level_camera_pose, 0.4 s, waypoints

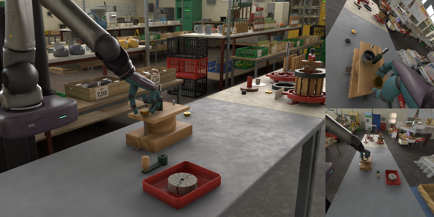R -65 316 1065, 0 100 0, 95 0 32, 39, tips 15 20 124, 23 73 125, 6 73 125, -10 40 66, -22 39 60. Base. Camera 446, 0 28 96, 100 1 0
R484579516500600500595500532039t500500500i500500500m500500500r500500500l500500500 B500500500

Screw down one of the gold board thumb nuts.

R484579516500600500528500596039
